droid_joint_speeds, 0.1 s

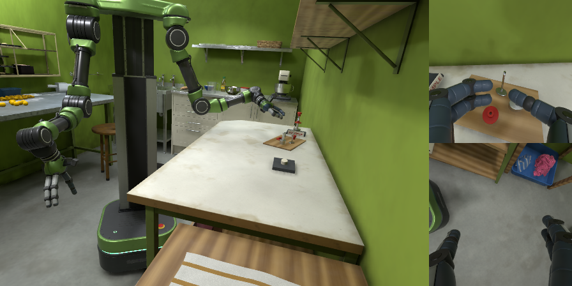R joints 10 18 70 14 -114 -2, 564 -246 746, 29 20 -94, 95 -21 24, 126, tips 0 -75 146, 12 74 147, -12 74 147. L joints 87 17 93 68 -90 40, 292 800 991, 59 65 -47, 74 -67 0, 22, tips 0 20 129, 12 -19 131, -12 -19 131. Torso joints 624. Base. Camera 1463 39 1236, -91 28 -30, 28 96 7

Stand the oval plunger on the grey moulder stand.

[0.00, 0.00, 0.06, 0.00, -0.05, 0.01, 0.00, 0.000, 0.000, 0.000, 0.000, 0.000, 0.000, 0.000, 0.000, 0.000, 0.00, 0.07, 0.18, 0.01, -0.09, 0.23, 0.83, 0.000, 0.000, 0.000, 0.000, 0.000, 0.000, 0.000, 0.000, 0.000, -0.091, 0.000, 0.000, 0.00]
